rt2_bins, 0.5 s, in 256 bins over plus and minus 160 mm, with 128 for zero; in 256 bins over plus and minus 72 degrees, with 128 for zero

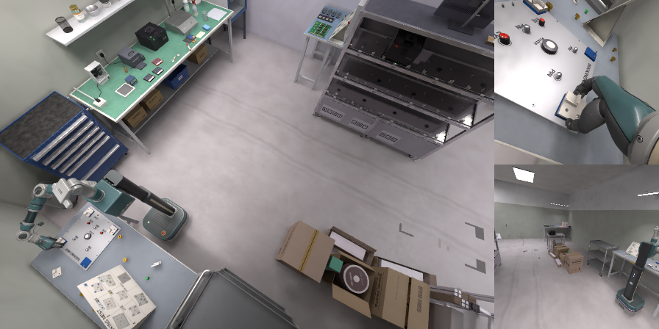R 527 -285 895, -2 0 -100, -1 100 0, 53, tips 14 13 125, 24 81 126, 6 82 125, -10 43 56, -22 41 51. Base. Camera -134 1008 2585, -36 -21 -91, -52 85 1

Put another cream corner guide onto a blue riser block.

0 128 128 124 128 128 128 104 127 115 130 128 136 129 128 136 129 128 128 128 128 128 128 128 128 128
